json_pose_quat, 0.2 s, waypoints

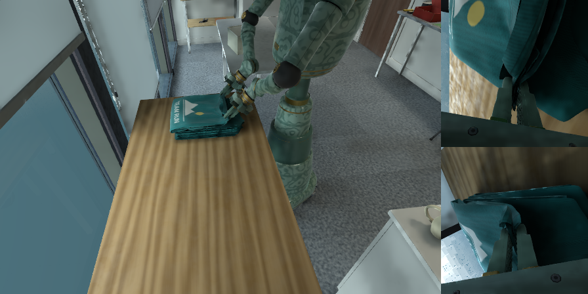R 383 -105 902, 70 0 -71, -71 1 -70, 8. L 387 106 899, 70 0 -71, -71 1 -70, 8. Base. Camera 503 1099 1617, -5 -73 -68, -99 11 -4
{"right": {"position": [0.383, -0.105, 0.902], "rotation": [0.270, -0.650, 0.658, -0.267], "gripper": 0.008}, "left": {"position": [0.387, 0.106, 0.899], "rotation": [0.270, -0.649, 0.658, -0.268], "gripper": 0.008}, "base": [0.000, 0.000, 0.000]}

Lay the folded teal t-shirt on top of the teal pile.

{"right": {"position": [0.373, -0.105, 0.897], "rotation": [0.273, -0.646, 0.658, -0.273], "gripper": 0.005}, "left": {"position": [0.377, 0.106, 0.894], "rotation": [0.272, -0.647, 0.658, -0.272], "gripper": 0.004}}
